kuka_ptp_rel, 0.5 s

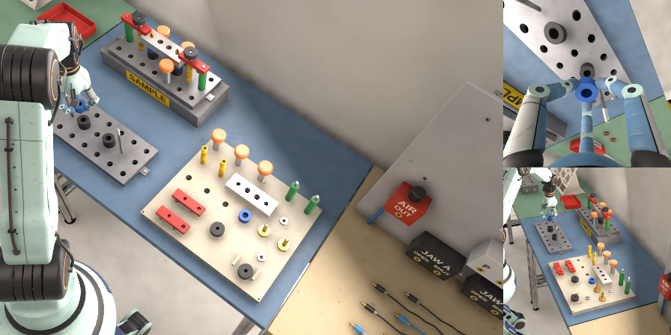R joints -41 27 97 -6 51 -68, 373 333 102, -2 -2 -100, -39 92 -1, 28, tips 0 -22 146, 19 11 146, -19 10 146. Torso joints 280. Base. Camera -61 -377 1149, 48 18 -86, 57 -81 16

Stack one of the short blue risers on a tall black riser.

PTP_REL {A1 -0.06, A2 2.50, A3 0.37, A4 -0.30, A5 -2.84, A6 0.50}
GRIP(13.5)
